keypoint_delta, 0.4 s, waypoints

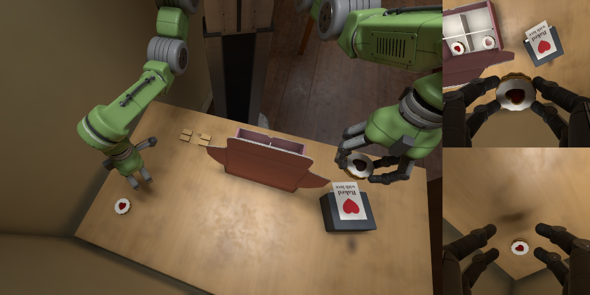R -298 619 217, -13 99 -5, 59 4 -81, 49, tips 19 -33 146, 18 33 146, -18 32 147, -18 -32 147. L 256 422 158, -8 99 -12, 86 0 -51, 41, tips 19 28 147, 18 -29 146, -18 -29 146, -18 28 146. Base. Camera 1561, -6 90 43, 100 6 0

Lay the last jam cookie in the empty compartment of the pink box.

R403558428509503496494498497t500500500i500500500m500499500r500501500 L499500500488499508513499493t500494499i500507498m500507498r500492498 B500500500
